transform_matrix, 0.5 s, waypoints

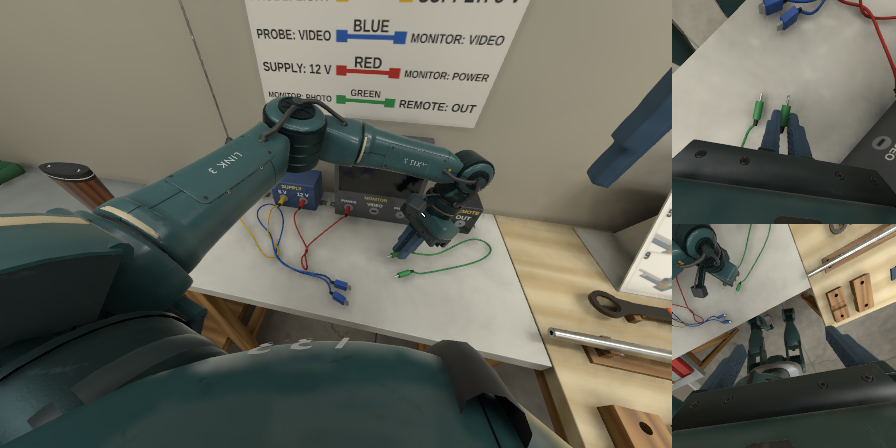R 323 -142 1207, 0 0 -100, 0 -100 0, 110. L 445 41 890, -29 30 -91, 71 71 0, 11. Base. Head 26 46. Camera 101 36 1297, 62 31 -72, 44 -90 0
right matrix: 1.000 0.000 0.000 0.323 0.000 -1.000 0.000 -0.142 0.000 0.000 -1.000 1.207; gripper: 0.110
left matrix: -0.641 0.709 -0.295 0.445 0.643 0.706 0.298 0.041 0.419 0.001 -0.908 0.890; gripper: 0.011
base: 0.000 0.000 0.000
head: 0.459 0.800

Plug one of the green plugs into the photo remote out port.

right matrix: 0.994 0.000 0.113 0.337 0.000 -1.000 0.000 -0.185 0.113 0.000 -0.994 1.168; gripper: 0.070
left matrix: -0.516 0.825 -0.230 0.451 0.748 0.565 0.348 0.030 0.417 0.008 -0.909 0.936; gripper: 0.000
